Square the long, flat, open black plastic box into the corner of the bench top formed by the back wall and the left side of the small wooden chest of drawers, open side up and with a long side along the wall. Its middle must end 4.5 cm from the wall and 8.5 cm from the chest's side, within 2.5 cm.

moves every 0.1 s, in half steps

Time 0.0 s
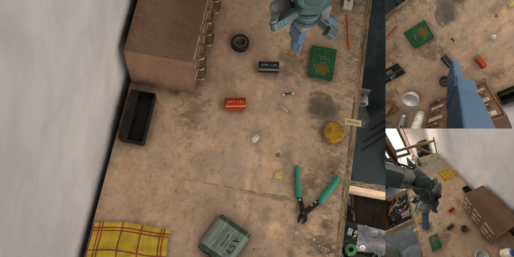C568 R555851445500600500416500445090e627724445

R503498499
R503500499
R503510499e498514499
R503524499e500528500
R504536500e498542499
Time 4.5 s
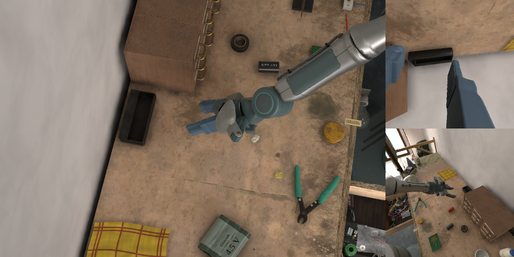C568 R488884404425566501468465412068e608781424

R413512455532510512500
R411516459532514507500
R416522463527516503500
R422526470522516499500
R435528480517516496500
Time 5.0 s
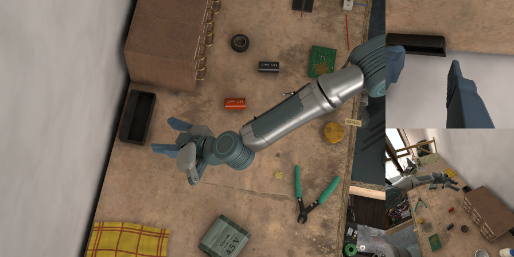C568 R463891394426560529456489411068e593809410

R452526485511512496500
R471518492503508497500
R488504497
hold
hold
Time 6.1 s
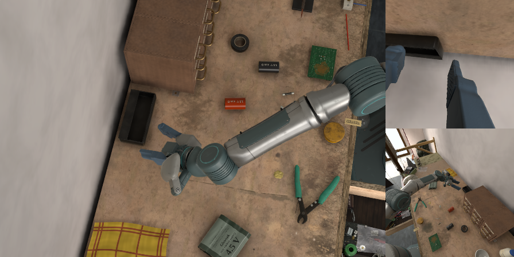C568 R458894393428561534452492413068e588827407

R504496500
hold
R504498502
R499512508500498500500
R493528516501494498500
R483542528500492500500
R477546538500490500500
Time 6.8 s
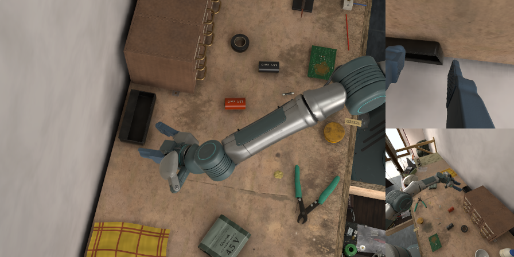C568 R456900396428561532455493411068e587830409

R479532537
R483512534501496503500
R486498527
R488498527
R488498523
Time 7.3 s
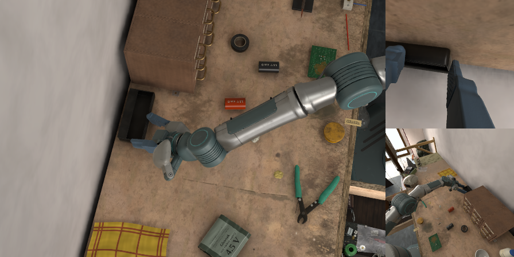C568 R450905404426561530458493410068e584835414

R488496521
R491496520
R494496519
R497498512
hold
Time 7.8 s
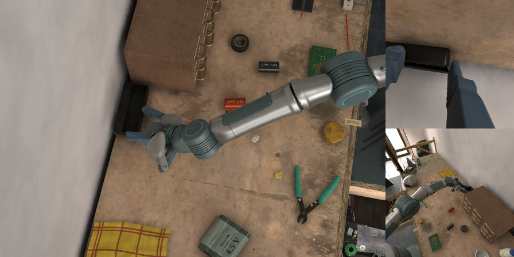C568 R447905409426561530458493410068e582838417

R504496500500498500500
hold
hold
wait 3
R505494498
hold
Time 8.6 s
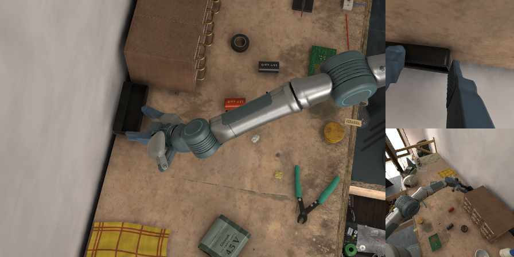C568 R447905409426561529459493409068e582838417

hold
hold
R516492494
R529486484
R543472471
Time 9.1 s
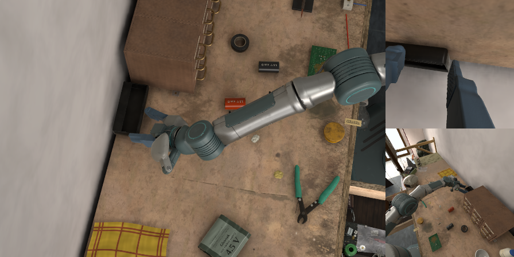C568 R450903407426561529459493409068e583833416

R552462466500502500522
R556450463
R556444463
R551442468
R545444472
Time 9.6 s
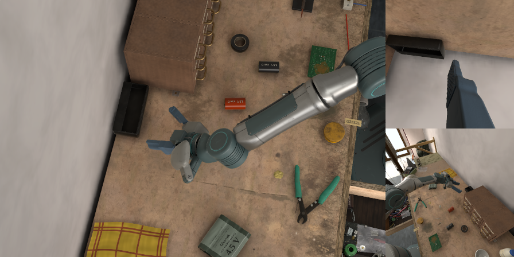C568 R463890397426560529458493409090e591813411

R536454479
R524466484
R512482492
hold
hold
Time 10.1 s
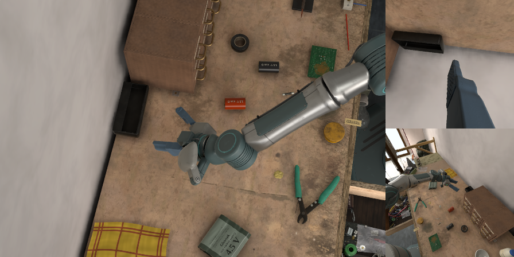C568 R467885395426561529458493410090e595806410

hold
R504496500
hold
hold
hold
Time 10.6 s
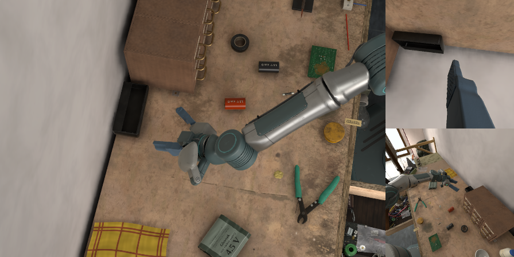C568 R467885394426561529458493410090e595806410

hold
hold
hold
hold
hold
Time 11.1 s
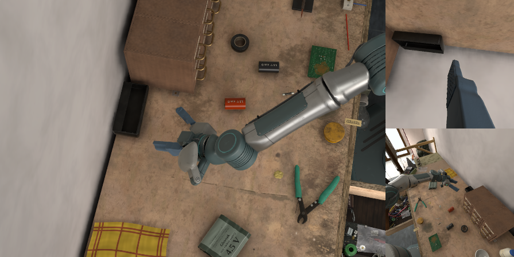C568 R467885394426561529458493410090e595806410

done
